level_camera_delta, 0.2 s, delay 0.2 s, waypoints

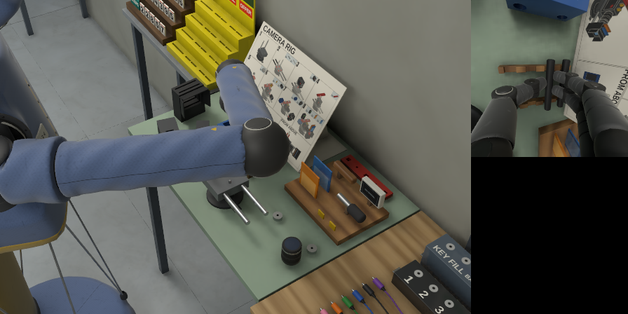R 65 1314 1361, 31 93 19, 79 -36 50, 9, tips 0 -16 176, 15 15 178, -15 15 178. Base. Camera 1342, -1 70 71, 100 1 0

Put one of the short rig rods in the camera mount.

R500494499501500501491t500517492i500487495m500487495 B500500500
